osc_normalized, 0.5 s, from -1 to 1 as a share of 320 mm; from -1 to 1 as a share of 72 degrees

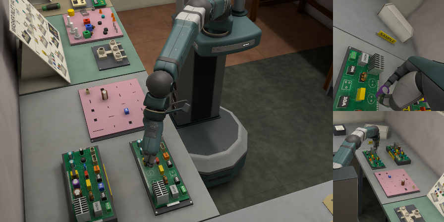R 654 -486 85, -10 -4 -99, 84 -54 -7, 7, tips 15 31 124, 15 62 125, 7 45 63. Base. Camera 1323 -669 909, -70 24 -67, 33 94 0

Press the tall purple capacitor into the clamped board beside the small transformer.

[-0.002, -0.003, -0.102, -0.001, -0.006, -0.002, 1.00, 0.000, 0.000, 0.000, 0.000, 0.000, 0.000, 0.000, 0.000, 0.000, 0.000, 0.000, 0.000]
